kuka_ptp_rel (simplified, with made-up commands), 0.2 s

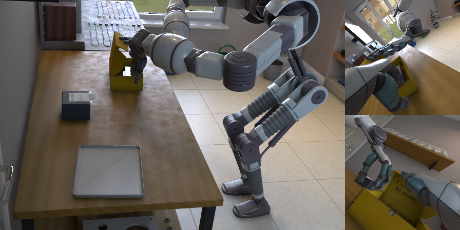R joints 106 55 -109 129 -33 -66 108, 705 -96 855, 74 19 -64, 62 17 77, 37, tips 72 128 92, 38 177 119, 7 192 122. L joints 108 46 -82 99 109 -55 -54, 718 61 849, 8 -11 -99, 9 99 -10, 42, tips 21 -27 153, 30 -90 155, 6 -89 154. Torso joints 354. Base. Camera 1028 1817 1633, -24 -85 -48, -97 22 9

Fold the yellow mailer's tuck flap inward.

R: PTP_REL {A1 0.17, A2 0.09, A3 0.02, A4 0.10, A5 0.65, A6 0.30, A7 -0.16}
R: GRIP(33.5)
L: GRIP(44.9)
